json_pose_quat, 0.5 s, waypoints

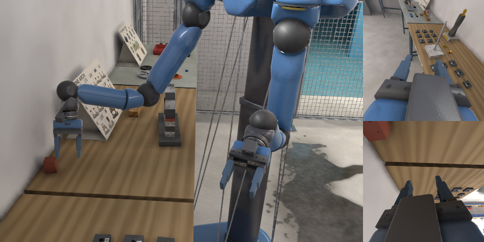R 648 -253 136, 24 31 -92, -85 52 -5, 62. L 511 391 291, 86 35 -37, 38 -93 0, 62. Base. Camera 1093 809 796, -61 -66 -43, -74 67 3
{"right": {"position": [0.648, -0.253, 0.136], "rotation": [0.185, -0.484, 0.852, 0.075], "gripper": 0.062}, "left": {"position": [0.511, 0.391, 0.291], "rotation": [0.109, -0.813, -0.159, -0.549], "gripper": 0.062}, "base": [0.000, 0.000, 0.000]}

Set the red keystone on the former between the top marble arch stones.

{"right": {"position": [0.669, -0.389, 0.084], "rotation": [0.141, -0.452, 0.881, 0.014]}}
